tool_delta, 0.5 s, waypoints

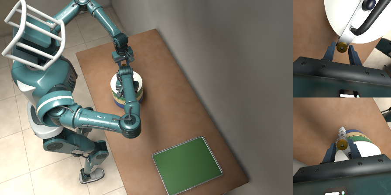R -114 1261 807, 0 100 0, -98 0 19, 37. L -147 1261 1017, 0 100 0, -90 0 -43, 37. Base. Camera 1435, -1 85 53, 100 1 0

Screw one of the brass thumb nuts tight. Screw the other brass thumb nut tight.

R500500500500500488486 L500500500500500500486
